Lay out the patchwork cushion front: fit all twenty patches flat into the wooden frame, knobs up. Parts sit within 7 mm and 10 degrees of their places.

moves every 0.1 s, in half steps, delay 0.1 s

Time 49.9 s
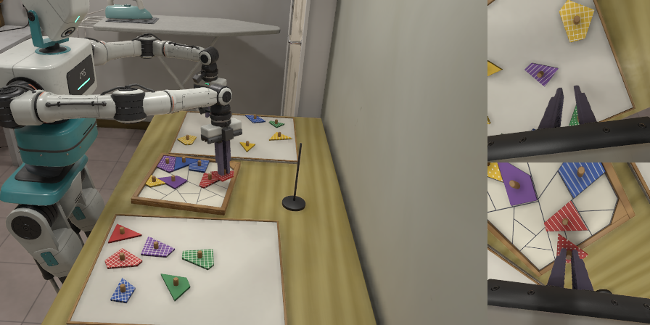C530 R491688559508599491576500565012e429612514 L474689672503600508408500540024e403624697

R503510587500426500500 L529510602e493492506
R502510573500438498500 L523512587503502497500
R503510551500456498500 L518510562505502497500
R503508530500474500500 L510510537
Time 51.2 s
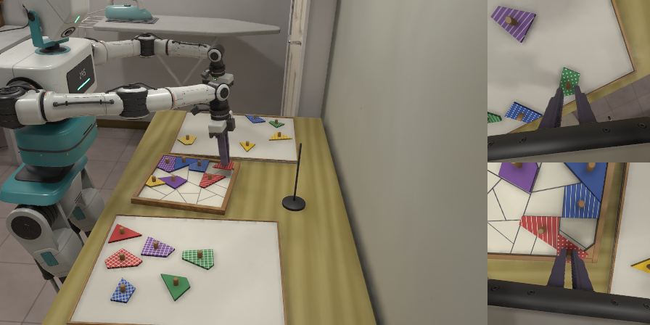C530 R491693579512599498525499597012e427617531 L480693696506599511409500542024e402624698

R500524500 L500532500
R502514498 L500524500
R502508500 L500514500
R502504500 L500508500
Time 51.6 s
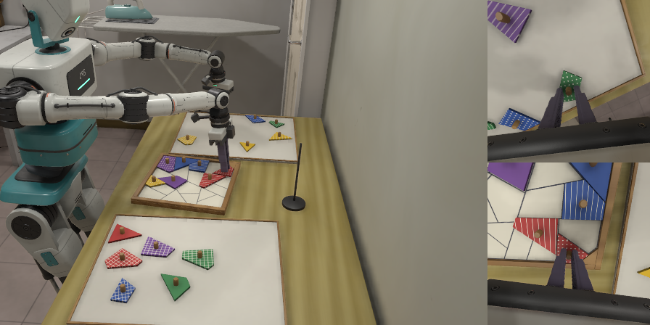C530 R492699579512599498525499597012e427621532 L480699696506599511409500542024e402626697

L500502500
hold
hold
hold
R500502500498500500512 L500500500500500500476
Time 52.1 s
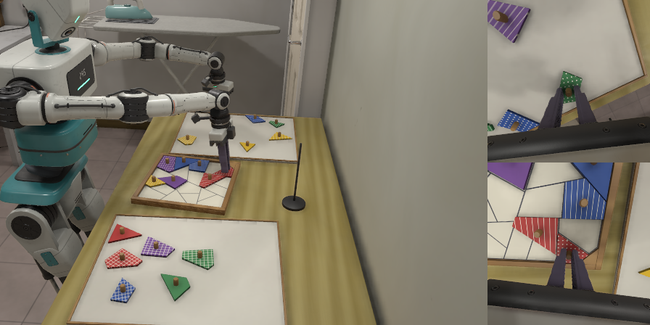C530 R492699579512599498525499597012e426621533 L480700696506599511409500542024e402627697

hold
hold
hold
hold
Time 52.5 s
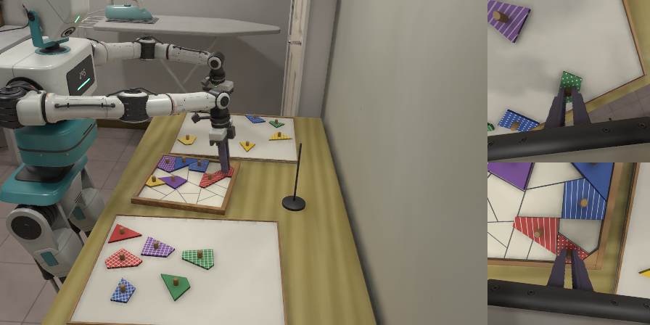C530 R492699579512599497525500597020e426621534 L480700696506599511409500542012e402627697

hold
R500496500 L500498500
R500484500 L500484500
R500470498 L502466498
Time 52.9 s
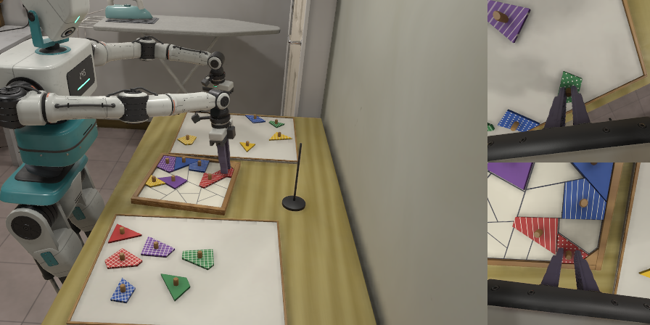C530 R492699579512599497525500597024e426621534 L480700696505599511409500542012e402626697

R494456489 L501452485500504502500
R487452476 L499446469500508502500
R476464454502500502500 L501460440500516500500
R463482432503500503500e506466396 L504480415500524500500e514492489
